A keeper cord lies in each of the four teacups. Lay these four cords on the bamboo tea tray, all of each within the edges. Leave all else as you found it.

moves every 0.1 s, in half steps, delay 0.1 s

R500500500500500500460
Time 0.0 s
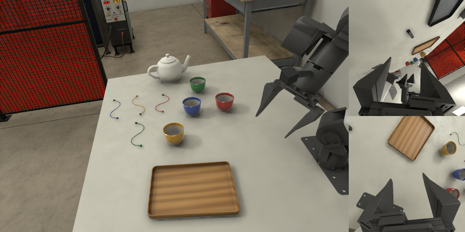C536 R547590357450587497435465568075 L551601273465563569416446508075

R494498520505494497460
R484498554513484494460
R475496583518476491466
R471494596522470490500
R471494601523468489500
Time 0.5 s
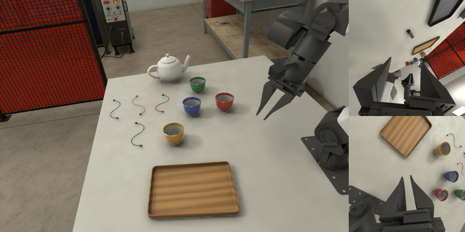C536 R543590371456590500424462553017 L551601273465563569416446508075

R470498603524468486500
R471504605523470484500
R472504602524470486500
R472504602524468486500
R471504605524468486500
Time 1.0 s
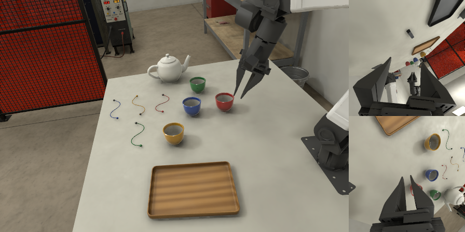C536 R535590396464593509410463523017 L551601273465563569416446508075

R469506606524468486500
R469508606523470487500
R469510606523468487500
R469510606524468486500
R469512606524468486500
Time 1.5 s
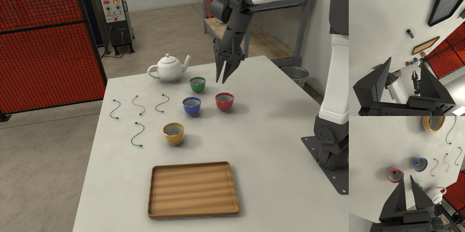C536 R527592422471594519404472490017 L551601273465563569416446508075

R469512606524470486500
R470514603524470486500
R471518605524468486500
R470520603523470487500
R470520603522470485500
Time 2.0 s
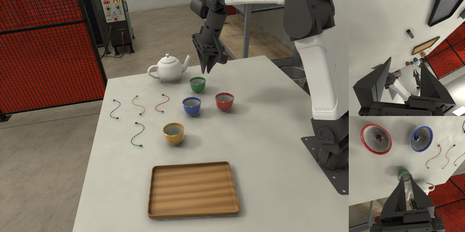C536 R518595448474591532409487461017 L551601273465563569416446508075

R472520598522470485500
R475520592520472486500
R483516566514480489500
R490512540508488494500
hold
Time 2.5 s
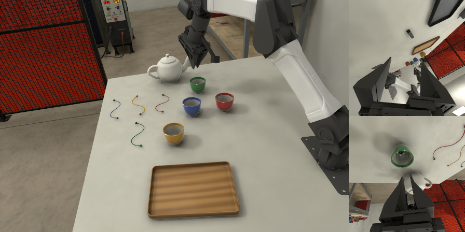C536 R512598467473587542418502443017 L551601273465563569416446508075

R504504503498498496500
hold
hold
R504510498
R505534496497500495500
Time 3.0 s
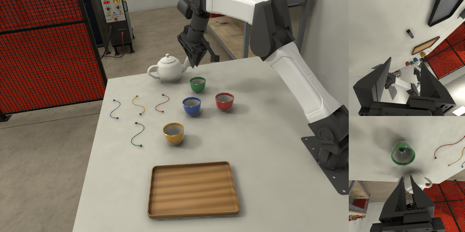C536 R511598467474587541419503442017 L551601273465563569416446508075

R512558492496500491500
R512568492496498491500
R507562492499498494500
R502552495
R501544497
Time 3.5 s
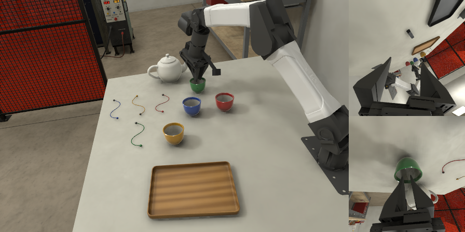C536 R514614465480590538419506441017 L551601273465563569416446508075

R498536501
R496528497
R500518500
R500512500
R498506496
